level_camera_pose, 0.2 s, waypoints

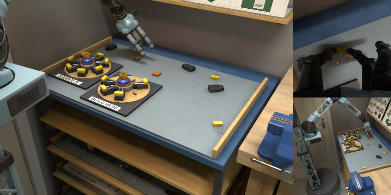R -57 638 1517, 37 90 25, 55 0 -83, 32, tips 0 -30 176, 30 105 171, 0 26 178, -30 105 171. Camera 718, 0 54 84, 100 0 0
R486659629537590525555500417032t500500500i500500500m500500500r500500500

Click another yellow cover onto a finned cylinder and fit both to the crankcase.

R477661630533590528566500424017t500507498i500493504m500489497r500493504
